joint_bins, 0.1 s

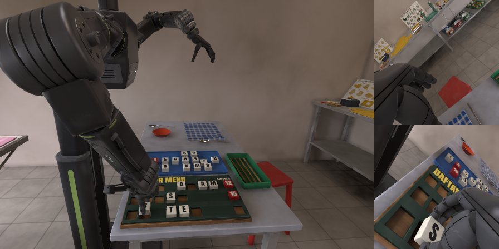R joints 52 85 -123 114 131 -15 -118, 178 -300 52, 2 1 -100, 2 100 1, 31, tips 12 16 105, 20 60 105, 5 60 105, -9 36 47, -18 35 42. L joints 147 60 -127 134 83 -69 73, 429 201 470, 0 0 -100, -100 0 0, 81, tips 13 10 103, 18 -89 104, 3 -90 105, -11 -90 102, -24 -88 86. Torso joints 831. Base. Camera 241 -796 482, 11 94 -32, 99 -11 3

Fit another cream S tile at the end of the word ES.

124 126 130 126 133 130 122 51 128 128 128 128 128 128 128 128 128 128 128 128 128 128 128 128 128 128 128 128 128 128 255 128 128 128 128 128 128 128 128 128 128 128 128 128 128 128 128 128 128 128
